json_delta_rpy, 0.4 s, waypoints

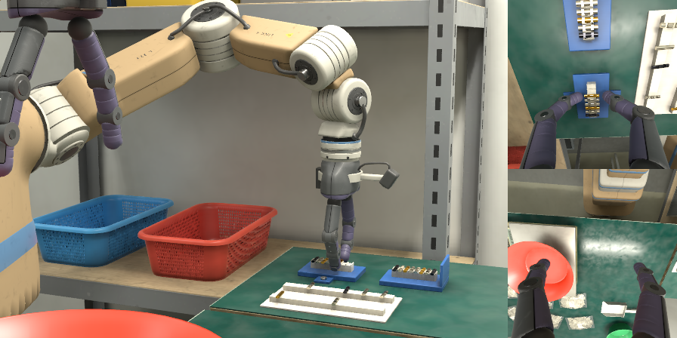R 380 -153 275, 0 0 -100, 0 100 0, 126, tips 0 -74 146, 0 74 147. L 440 454 30, 0 0 -100, -3 -100 0, 30, tips 0 24 147, 0 -23 147. Base. Camera 741 -669 355, -36 92 -16, 93 36 -1

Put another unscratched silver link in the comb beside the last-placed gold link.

{"right": {"position": {"x": -0.1, "y": -0.2, "z": 0.1}, "rotation": {"roll": 0.1, "pitch": -0.1, "yaw": 0.0}, "index": {"index_x": 0.0, "index_y": -0.1, "index_z": 0.0}}, "left": {"position": {"x": 27.5, "y": -32.4, "z": 20.2}, "rotation": {"roll": -0.1, "pitch": 0.0, "yaw": -0.5}, "grip": 0.27, "thumb": {"thumb_x": 0.0, "thumb_y": 1.6, "thumb_z": 0.0}, "index": {"index_x": 0.0, "index_y": -1.9, "index_z": 0.0}}}
